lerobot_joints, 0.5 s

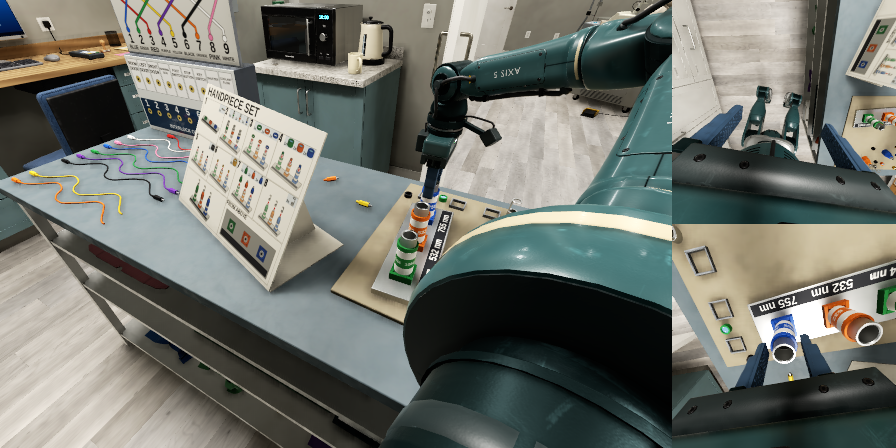R joints 5 114 -29 85 -63 70 -32, 327 -617 111, 1 -1 -100, -27 96 -1, 45. L joints 150 10 -109 80 -32 98 -117, 353 7 401, 0 0 -100, 0 -100 0, 110. Torso joints 374. Base. Head -47 38. Camera 88 -63 454, 54 -58 -62, -73 -68 0
{"right_j1.pos": 5.2, "right_j2.pos": 114.3, "right_j3.pos": -29.1, "right_j4.pos": 85.3, "right_j5.pos": -62.7, "right_j6.pos": 70.4, "right_j7.pos": -32.2, "right_grip.pos": 41, "left_j1.pos": 150.1, "left_j2.pos": 10.3, "left_j3.pos": -109.2, "left_j4.pos": 79.9, "left_j5.pos": -31.8, "left_j6.pos": 97.5, "left_j7.pos": -116.9, "left_grip.pos": 100, "t1.pos": 373.8, "forward.pos": 0.0, "left.pos": 0.0, "turn_left.pos": 0.0, "pan.pos": -47.0, "tilt.pos": 38.1}

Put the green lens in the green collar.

{"right_j1.pos": 0.7, "right_j2.pos": 113.7, "right_j3.pos": -21.3, "right_j4.pos": 73.4, "right_j5.pos": -61.2, "right_j6.pos": 78.3, "right_j7.pos": -38.3, "right_grip.pos": 41, "left_j1.pos": 150.0, "left_j2.pos": 10.1, "left_j3.pos": -109.2, "left_j4.pos": 79.7, "left_j5.pos": -31.8, "left_j6.pos": 97.6, "left_j7.pos": -116.9, "left_grip.pos": 100, "t1.pos": 373.8, "forward.pos": 0.1, "left.pos": -0.2, "turn_left.pos": 0.0, "pan.pos": -46.9, "tilt.pos": 38.0}
